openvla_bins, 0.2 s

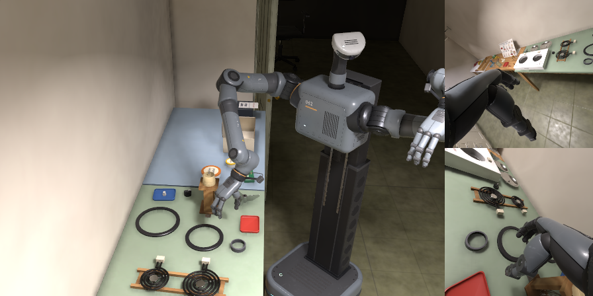R 20 247 1770, 0 86 52, -83 28 -47, 68, tips 17 4 124, 27 89 125, 6 89 125, -13 41 67. L 598 10 1332, 0 85 52, 73 -36 58, 96, tips 17 13 122, 29 -106 123, 6 -107 125, -18 -107 121. Camera 1250, 0 -85 -52

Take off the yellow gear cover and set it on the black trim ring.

116 98 140 128 128 128 182 128 128 128 128 128 128 128 128 128 128 128 128 128 128 128 128 128 128 255 128 128 128 128 128 128 128 128 128 128 128 128
